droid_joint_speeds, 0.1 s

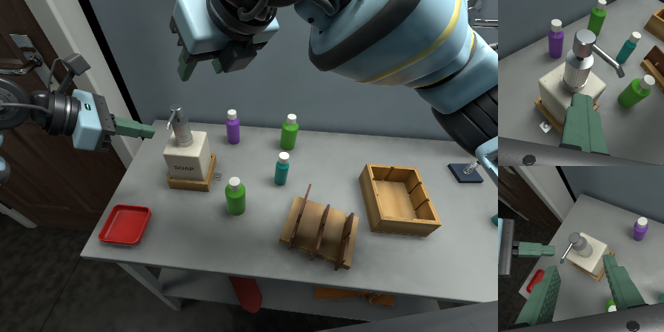R joints 113 19 -60 105 -116 90 52, 547 10 336, 53 38 -76, 47 -88 -12, 47. L joints 78 41 -39 100 -94 68 -27, 581 139 195, 30 -73 -62, -93 -37 -1, 0. Torso joints 402. Base. Head -8 50. Camera 192 -11 522, 64 -9 -77, -14 -99 0

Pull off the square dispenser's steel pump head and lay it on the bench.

[0.15, -0.52, -0.28, -0.60, -0.13, 0.35, 0.46, 0.57, 0.00, 0.00, 0.00, -0.01, 0.02, 0.01, -0.03, 1.00, 0.000, 0.000, 0.000, 0.00, 0.00, 0.00]
